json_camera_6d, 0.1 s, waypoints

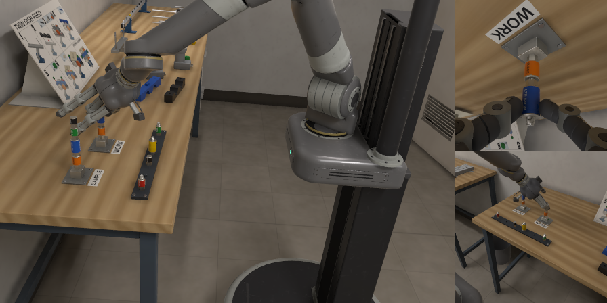R -344 -107 1305, -54 41 73, -68 30 -67, 15, tips 0 -21 176, 30 94 176, 0 18 178, -30 108 170. Base. Camera 1541, 8 -88 -48
{"arm": {"position": [-0.344, -0.107, 1.305], "rotation": [0.496, 0.860, -0.123, -0.682, 0.298, -0.668], "gripper": 0.015, "thumb": [0.000, -0.021, 0.176], "index": [0.030, 0.094, 0.176], "middle": [0.000, 0.018, 0.178], "ring": [-0.030, 0.108, 0.170]}, "base": [0.000, 0.000, 0.000]}

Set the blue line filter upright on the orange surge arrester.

{"arm": {"position": [-0.343, -0.107, 1.306], "rotation": [0.592, 0.796, -0.126, -0.610, 0.340, -0.716], "gripper": 0.021, "thumb": [0.000, -0.025, 0.176], "index": [0.030, 0.096, 0.176], "middle": [0.000, 0.021, 0.178], "ring": [-0.030, 0.108, 0.171]}, "base": [0.000, 0.000, 0.001]}
